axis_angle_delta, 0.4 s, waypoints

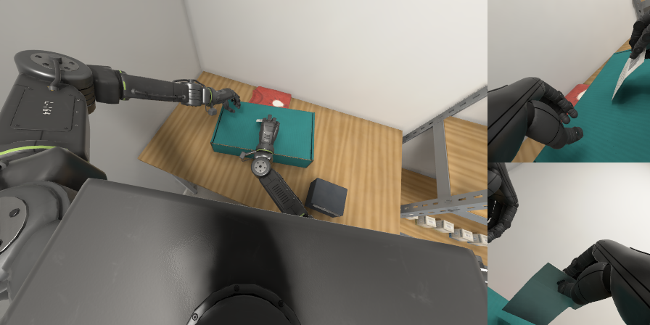R 529 -3 973, 89 -1 -45, 45 -1 89, 0, tips 13 36 103, 19 43 106, 4 46 105, -10 40 101, -23 41 91. L 581 133 961, 11 -35 -93, -77 56 -30, 13, tips 13 -26 105, 18 -52 106, 3 -52 105, -11 -53 102, -23 -55 91. Base. Camera 112 12 1491, 40 7 -91, 18 -98 0

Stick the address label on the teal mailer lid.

right position: 0.6 -0.1 0.0; rotation: -0.40 -0.45 -0.79 0.8; thumb: 0.6 1.7 -0.8; index: -0.3 -1.5 -0.7; middle: 0.0 -0.7 -0.4; ring: 0.0 0.0 0.0; little: 0.0 0.0 0.0
left position: 0.0 -0.1 0.0; rotation: 0.07 -0.10 0.99 0.5; gripper: 1.3; thumb: 0.0 0.0 0.0; index: 0.0 -0.1 -0.1; middle: 0.0 -0.1 0.1; ring: 0.0 -0.1 0.0; little: 0.0 -0.2 0.0
base: 0.0 0.0 0.0
